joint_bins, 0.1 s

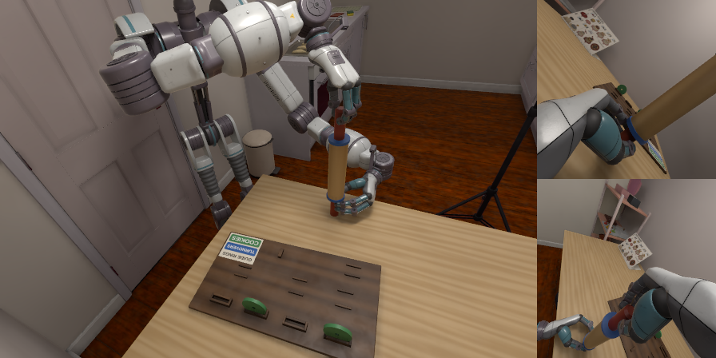R joints 105 15 -83 96 59 -97 87, 702 126 399, -1 1 -100, 98 -19 -1, 20, tips 21 37 153, 34 77 155, 8 77 154. L joints 35 19 -7 65 105 -76 -4, 701 137 69, -37 -92 -11, -93 37 0, 23, tips 22 -36 153, 30 -80 155, 5 -80 155. Torso joints 553. Base. Camera 1195 -381 773, -68 36 -64, 55 83 -11

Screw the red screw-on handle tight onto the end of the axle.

137 122 118 121 140 119 155 10 128 129 128 128 128 128 128 128 128 128 128 128 129 128 128 129 18 128 128 128 128 128 128 128 128 128 127 128 128 128
